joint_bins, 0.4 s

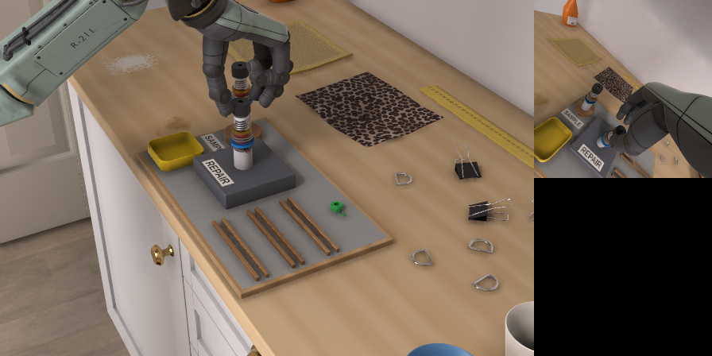R joints 6 6 121 17 -93 -24, 559 29 1039, 0 0 -100, 91 41 0, 34, tips 23 27 149, 30 80 150, 8 80 150, -14 48 79. Torso joints 781. Camera 369 -949 1582, 18 81 -56, 97 -23 -2

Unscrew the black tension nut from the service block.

128 128 128 128 128 128 68 126 129 127 128 128 128 128 128 128 128 128 128 128
